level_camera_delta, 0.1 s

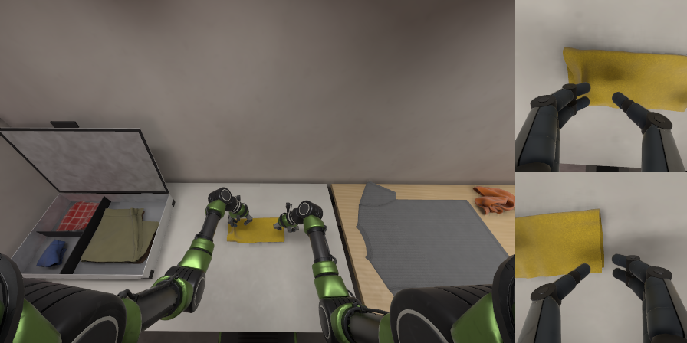R 134 917 363, 0 99 10, 100 0 3, 31, tips 0 -24 146, 12 24 147, -12 24 146. L -86 921 392, 0 100 -6, 100 0 0, 31, tips 0 25 145, 12 -23 147, -12 -24 146. Base. Head 0 52. Camera 1003, 0 79 62, 100 0 0

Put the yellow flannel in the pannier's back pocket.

R507495494502497499499t500499500i500500500m500500500 L511502500501500500523t500512500i500488500m500488500 B500500500
